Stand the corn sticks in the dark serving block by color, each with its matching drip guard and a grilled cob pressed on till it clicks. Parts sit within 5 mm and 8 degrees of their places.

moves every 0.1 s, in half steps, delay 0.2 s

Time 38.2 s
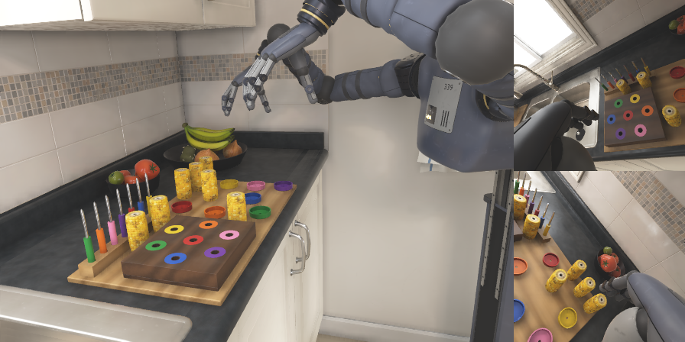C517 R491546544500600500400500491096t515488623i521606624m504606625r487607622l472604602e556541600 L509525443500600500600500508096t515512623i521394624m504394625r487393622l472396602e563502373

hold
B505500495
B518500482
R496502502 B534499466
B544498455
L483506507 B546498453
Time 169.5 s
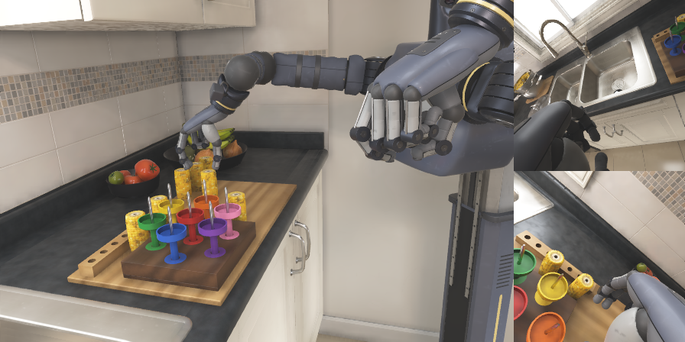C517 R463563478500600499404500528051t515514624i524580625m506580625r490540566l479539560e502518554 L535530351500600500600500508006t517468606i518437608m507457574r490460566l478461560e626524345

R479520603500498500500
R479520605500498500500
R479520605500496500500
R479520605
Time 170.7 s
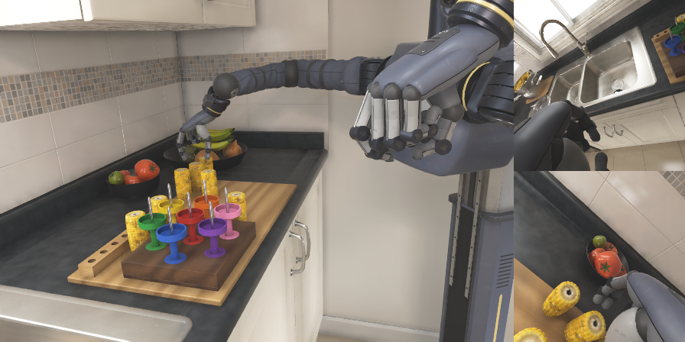C517 R450576542500600500403500523051t515514624i524580625m506580625r490540566l479539560e528526598 L535530351500600500600500508006t517468606i518437608m507457574r490460566l478461560e626524345

hold
hold
R500512500
R498528500
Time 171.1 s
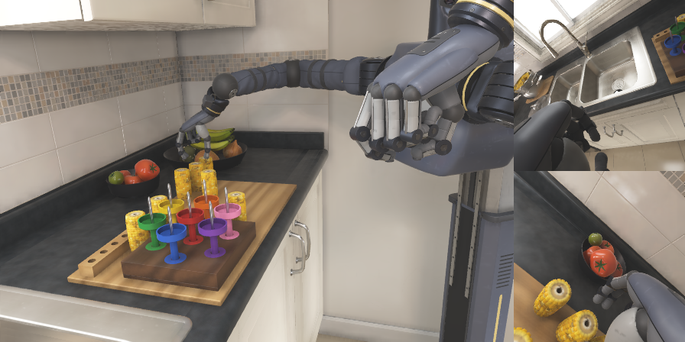C517 R450576543500600500403500523051t515514624i524580625m506580625r490540566l479539560e529526598 L535530351500600500600500508006t517468606i518437608m507457574r490460566l478461560e626524345

R498540498
R498542498
R500538500
R500528502
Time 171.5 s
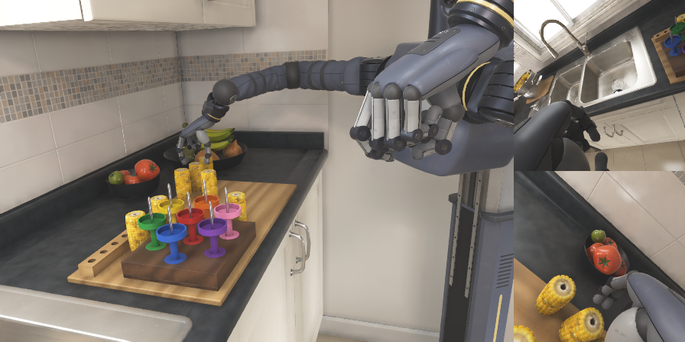C517 R450583543500600500403500523051t515514624i524580625m506580625r490540566l479539560e528528598 L535530351500600500600500508006t517468606i518437608m507457574r490460566l478461560e626524345

R500516500
hold
hold
Rt500504500i500496500m500496500
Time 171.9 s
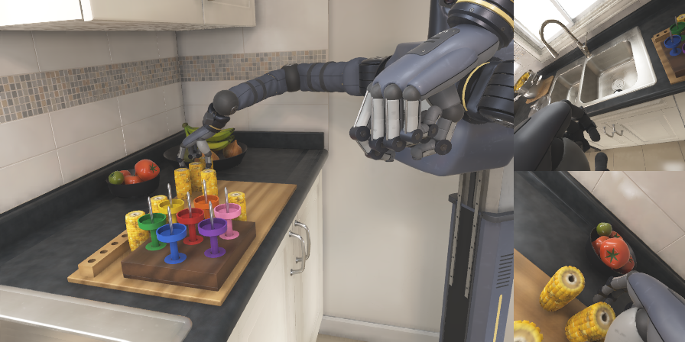C517 R450588543500600500403500524051t515514624i524580625m506580625r490540566l479539560e528529598 L535530351500600500600500508006t517468606i518437608m507457574r490460566l478461560e626524345

Rt500505500i500495500
Ri500495500m500496500
Rt500504500i500495500m500496500
Rt500504500i500495500m500496500
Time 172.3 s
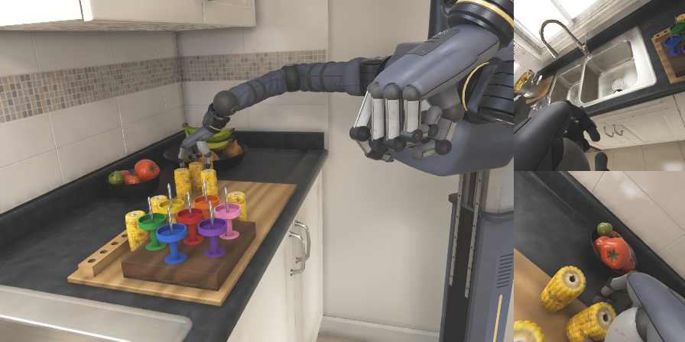C517 R450588543500600500403500524044t515517624i524576625m506577625r490540566l479539560e528529598 L535530351500600500600500508006t517468606i518437608m507457574r490460566l478461560e626524345

Rt500504500i500495500m500496500
Rt500499500i500501500m500496501
Rt500505499i500497500m500499500
Rt501517496i499492498m500494498r500500498l500500498
Rt502523495i499490498m500493497r500500497l501500497
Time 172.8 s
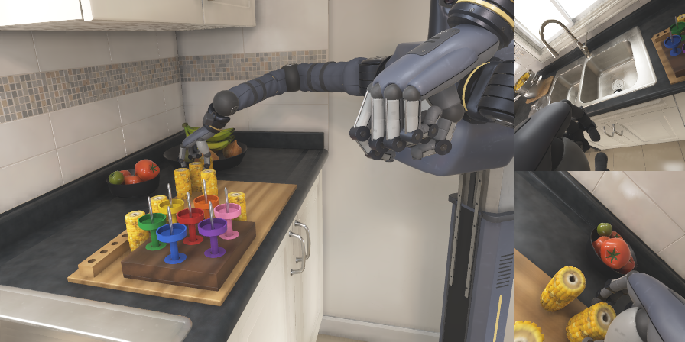C517 R450588543500600500403500524039t515518625i524573626m506572626r490540566l479539560e528529598 L535530351500600500600500508006t517468606i518437608m507457574r490460566l478461560e626524345

R500498502t502521495m500492497
R500484500i499489497m500491497r500500497l501501497
R500464500r500500497
R500438500l500500498e502476502 Le502500500
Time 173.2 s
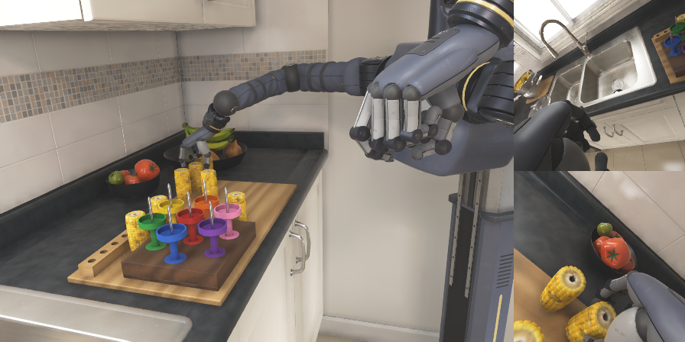C517 R450588543500600500403500524036t515521624i524572625m506572625r490540563l479539557e528529598 L535530351500600500600500508006t517468606i518437608m507457574r490460566l478461560e626524345

R500418498t502522495i498488498m500490497r500500497l500500498
R503408482t502524494i498487498m500489497l500500498
R503412462t503527492i498485496m499488496r500501497l500501498
R502434434t503528492m499487496l500501498
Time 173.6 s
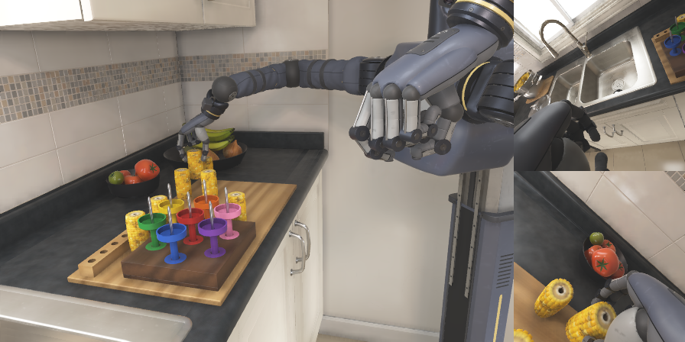C517 R449576543500600500403500524036t515521624i524572625m506572625r490540560l479540554e528525598 L535530351500600500600500508006t517468606i518437608m507457574r490460566l478461560e626524345

R504460410r500501498
R503474398r500501499l500501499
R503480398e448476430
R505482398
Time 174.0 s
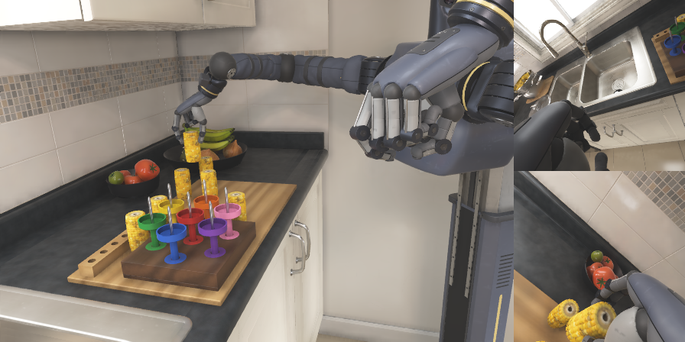C517 R450560527500600500403500523035t515521624i524571625m506571625r490541557l478541552e518520587 L535530351500600500600500508006t517468606i518437608m507457574r490460566l478461560e626524345

R505482398t503529491r499501499l500500499
R505482398
R505482398
R505482396
